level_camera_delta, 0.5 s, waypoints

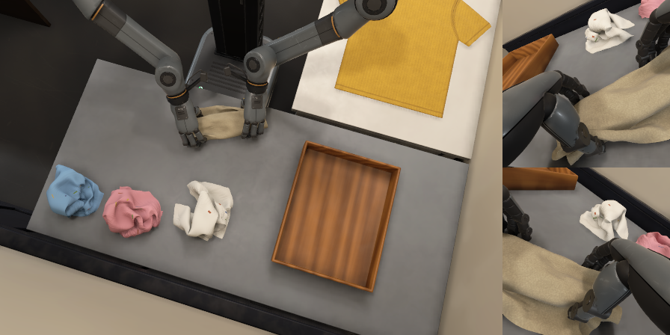R -163 1143 363, 22 97 1, 7 -1 -100, 66, tips 16 2 124, 27 81 124, 6 88 124, -17 91 121. L -21 1147 387, -21 98 -6, -13 3 99, 72, tips 17 0 123, 28 -93 125, 6 -84 125, -16 -81 121. Base. Camera 1165, 0 98 20, 100 0 0

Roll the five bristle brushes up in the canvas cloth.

R501501496500500500485t501506501i500499500m500499500r500499500 L502502491500500500485t500494501i500499500m500504499r500497500 B500500500
